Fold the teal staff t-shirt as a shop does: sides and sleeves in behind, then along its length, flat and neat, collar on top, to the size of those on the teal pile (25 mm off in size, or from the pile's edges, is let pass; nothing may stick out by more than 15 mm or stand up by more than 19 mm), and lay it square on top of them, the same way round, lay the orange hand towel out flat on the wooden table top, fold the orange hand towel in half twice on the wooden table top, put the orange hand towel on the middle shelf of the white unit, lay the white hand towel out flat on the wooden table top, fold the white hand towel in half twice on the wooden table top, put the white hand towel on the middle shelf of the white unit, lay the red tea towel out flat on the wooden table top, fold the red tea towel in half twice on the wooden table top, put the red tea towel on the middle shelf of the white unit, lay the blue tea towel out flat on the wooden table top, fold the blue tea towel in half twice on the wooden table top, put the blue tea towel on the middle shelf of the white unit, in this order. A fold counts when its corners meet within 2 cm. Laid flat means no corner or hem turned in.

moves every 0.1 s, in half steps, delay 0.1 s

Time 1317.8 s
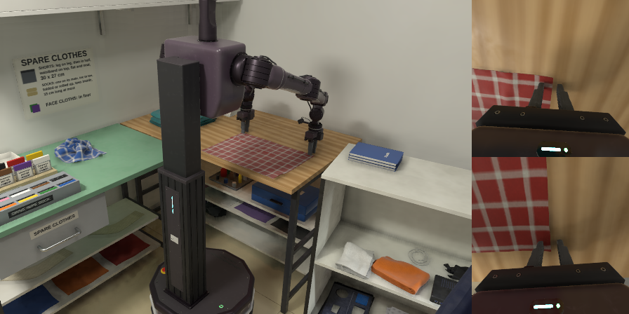C525 R607714707498600498562503579027e581611647 L523714776498600498562503579026e474609735

R496504496 L495504494
R495500494499500499494 L493500493500500500495
R493500493 L492500491
R493500493499500501489 L492500491499500501495
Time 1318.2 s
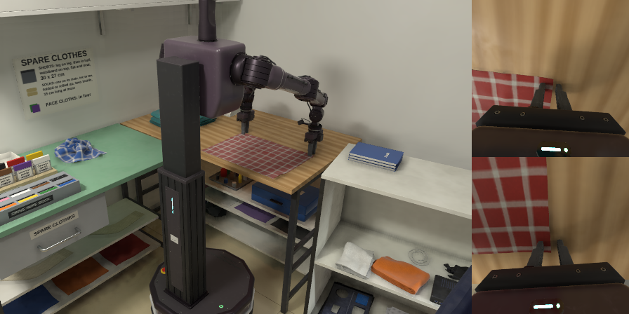C525 R607714707498600498562503579027e581611648 L523714776498600498562503579021e473609735

R492500491 L492500491
R494502490499500501496 L492502491499500501496
R494502490 L491500490
R494502490499500501494 L491502490499500501493
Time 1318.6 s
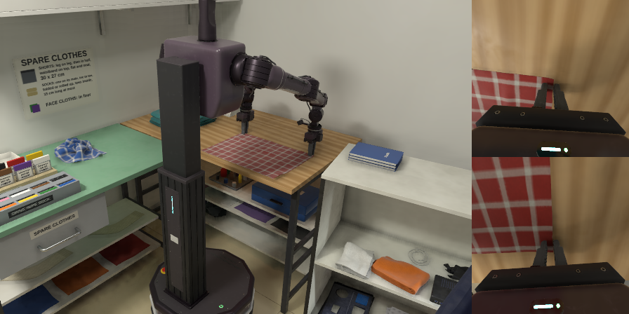C525 R606714706497600497562504578013e581611648 L522714775498600497562504578013e473609735

R492500488497500503494 L491502490497500503494
R491502490496500504500 L489502488496500504500
hold
hold
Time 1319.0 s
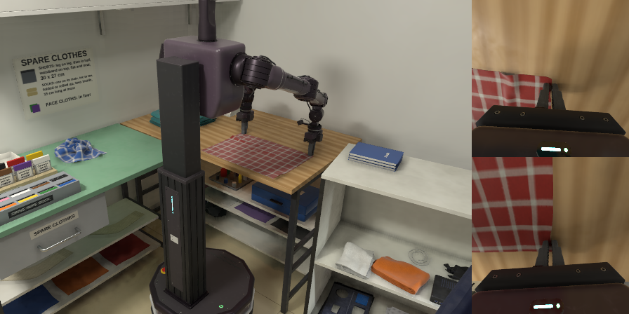C525 R605714705495600495562507578007e579611649 L522714774496600495562507578004e475609733

L492502494500500500495
hold
hold
hold
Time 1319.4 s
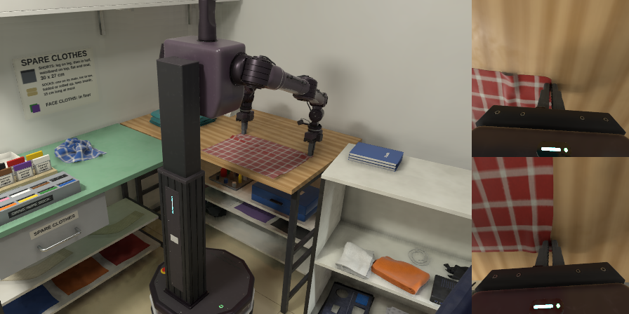C525 R605714705495600495562507578007e579611649 L522714774496600495562507578004e475609734

hold
hold
hold
R495500494500500500505 L493500493500500500512
R496498493500500500507 L493498493500500500514
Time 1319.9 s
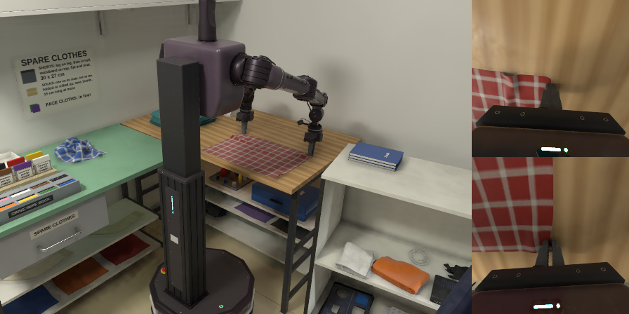C525 R605714705495600495562507578007e579611649 L522714774496600495562507578000e475609734

R496494493 L493492495
R495490494499500499518 L493488495500500500524
R493490493501500499500 L492490491
R494492490504500496528 L491492490504500499533
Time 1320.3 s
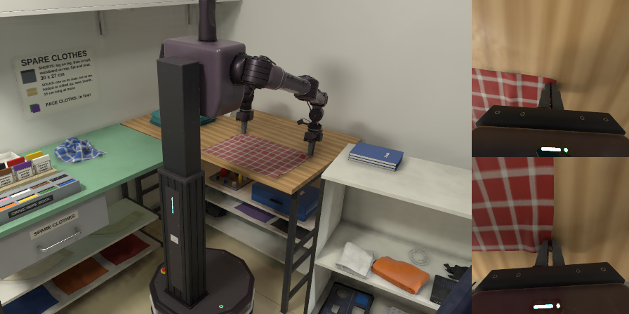C525 R605713705496600495562507578024e582610647 L521713774496600495562507578023e472608736

R494494490506500495500 L491492490507500496500
R493494493506500495500 L492494491507500493500
R495500494504500496500 L495500494
R496506498 L497504497
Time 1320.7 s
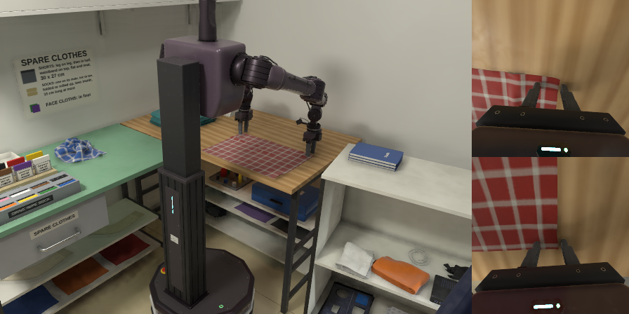C525 R604713703500600499562501579042e586610640 L520713773499600499562501579042e464606740

R499508499 L499508496
R497508497 L497508497
L497504497
R497502497 L497502497
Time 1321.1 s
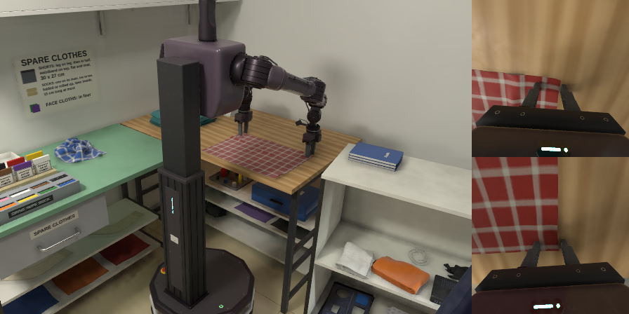C525 R604714704499600499562501579042e586611641 L520714773499600499562501579042e465607740

hold
hold
hold
R495502494500500500494 L496502496500500500493
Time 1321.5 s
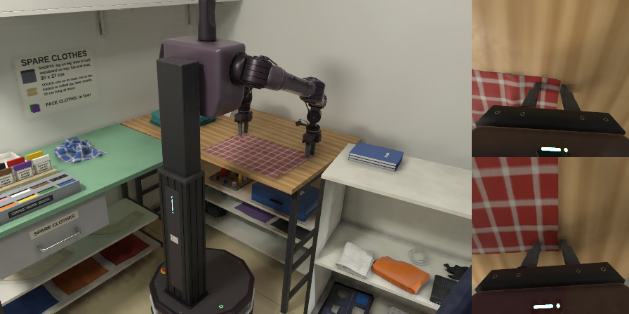C525 R604714704499600499562501579042e585611641 L520714773499600499562501579042e465608739

R493502493499500501488 L493502493500500500488
R494502490 L492502491
R494502490500500500482 L492502491499500501490
R494502490 L493502493499500501492
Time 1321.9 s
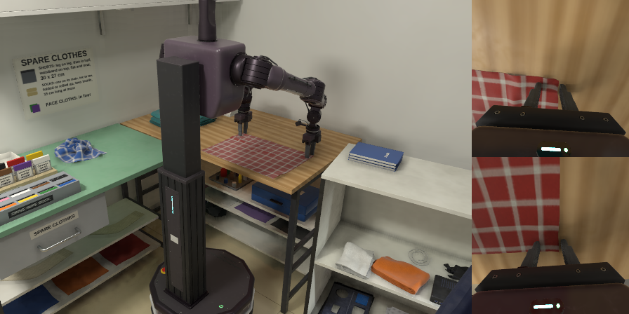C525 R604714703499600498562502579042e586611640 L519714772499600499562502579030e464608740

R494502490499500501476 L492502491500500500490
R492502491 L491502490500500500490
R492502491499500501472 L491502490499500501500
R493502493 L492502491499500501490
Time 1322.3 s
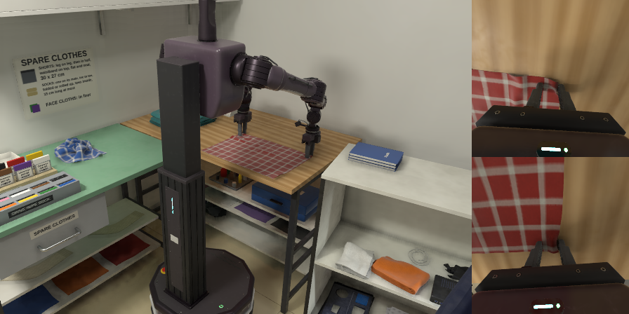C525 R603714701498600497562503579018e586611639 L518714770498600498562503578026e463607740

R495502494499500501494 L493502493499500501490
R493502493497500503494 L492502491497500503490
R492502491497500503500 L491502490494500502490
R492502491
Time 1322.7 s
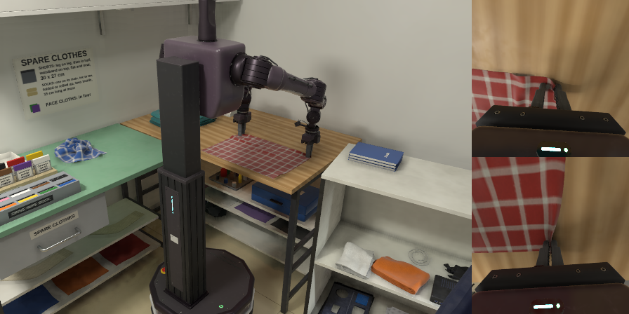C525 R602714700497600496562506578004e586611640 L517714769497600496562505578022e463607740

L495502494499500501490
L495502494500500503494
L496502496500500500495
L496502496500500500495
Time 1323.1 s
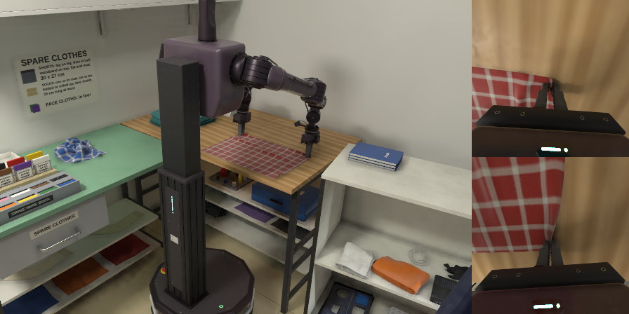C525 R601714700496600495562506578004e586611639 L517714769496600495562506578011e464608740

L496502498500500500495
hold
L496502496
hold
